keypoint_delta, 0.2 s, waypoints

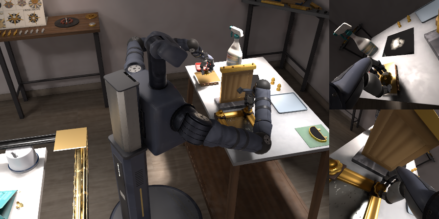R 424 1083 1443, 0 100 0, -7 0 100, 17, tips 14 31 124, 22 63 125, 4 62 125, -12 58 121, -27 60 110. L 228 1037 1742, 0 100 0, -83 0 -56, 40, tips 15 -20 124, 21 -74 125, 4 -75 125, -12 -69 122, -28 -71 109. Base. Camera 1887, -1 60 80, 100 2 0

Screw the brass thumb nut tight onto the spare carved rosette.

R501500501488500516510500483t502514496i499492498m500498499r500501500l500500500 L500500500513500509488500492t501486497i500509498m500505499r500499500l500500500 B500500500
